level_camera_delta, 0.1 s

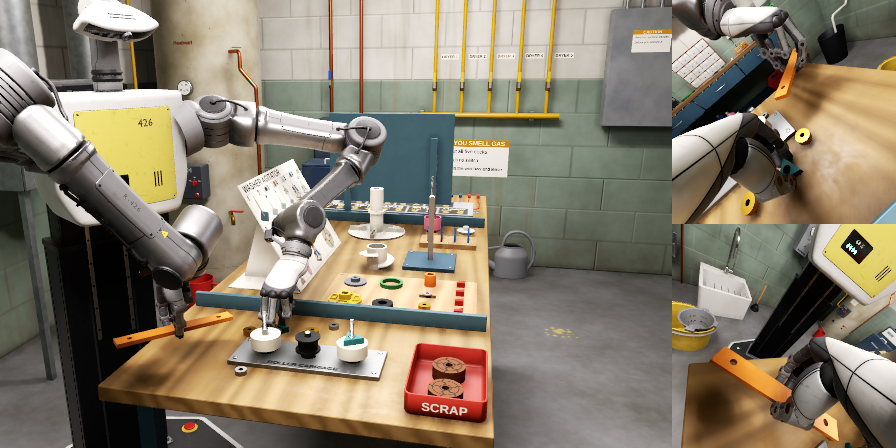R -306 470 1010, 0 100 0, -53 0 85, 23, tips 15 30 134, 26 69 135, 7 69 135, -11 47 60. L -127 528 1132, 0 100 0, 37 0 93, 19, tips 16 -34 134, 25 -70 135, 7 -69 135, -11 -45 61. Base. Camera 1324, 0 26 96, 100 1 0

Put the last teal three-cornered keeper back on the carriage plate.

R500500500500500500485t499520494i498489497m499491497r500499500 L501500501500500500485t501490498i499505499m500505498r500500500 B500500500
